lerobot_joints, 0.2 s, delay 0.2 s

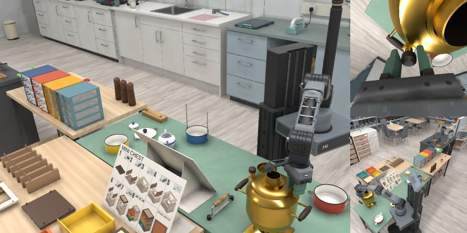R joints 51 54 53 0 72 52, 444 -471 1003, 1 0 -100, -97 23 -1, 34. Torso joints 539. Base. Camera 1193 -1242 1816, -82 36 -45, 42 90 -6
{"j1.pos": 50.9, "j2.pos": 54.3, "j3.pos": 53.1, "j4.pos": 0.2, "j5.pos": 72.3, "j6.pos": 52.1, "grip.pos": 36, "t1.pos": 539.4, "forward.pos": 0.0, "left.pos": 0.0, "turn_left.pos": 0.0}

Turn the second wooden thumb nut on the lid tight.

{"j1.pos": 51.0, "j2.pos": 54.5, "j3.pos": 52.7, "j4.pos": 0.4, "j5.pos": 72.7, "j6.pos": 1.2, "grip.pos": 36, "t1.pos": 539.4, "forward.pos": 0.1, "left.pos": 0.0, "turn_left.pos": 0.0}
